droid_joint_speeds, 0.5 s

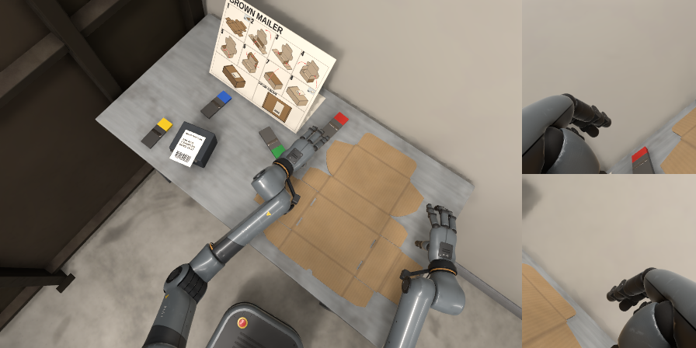R joints 21 10 -4 93 14 -42 -1, 728 -206 911, 53 11 -84, 82 18 54, 96, tips 17 -13 122, 29 106 123, 6 107 125, -18 107 121. L joints 29 24 -19 79 12 -26 19, 777 199 911, 60 -13 -79, -77 19 -61, 96, tips 17 13 122, 29 -106 123, 6 -107 125, -18 -107 121. Torso joints 628. Base. Camera 360 163 1827, 28 14 -95, 49 -87 1

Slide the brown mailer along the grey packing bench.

[-0.03, 0.05, -0.06, -0.06, 0.01, 0.11, 0.06, 0.00, 0.000, 0.000, 0.000, 0.000, 0.000, 0.000, 0.000, 0.000, 0.000, 0.000, 0.000, 0.000, -0.02, -0.03, 0.00, -0.07, -0.02, 0.08, -0.01, 0.00, 0.000, 0.000, 0.000, 0.000, 0.000, 0.000, 0.000, 0.000, 0.000, 0.000, 0.000, 0.000, 0.001, 0.000, 0.000, 0.000]
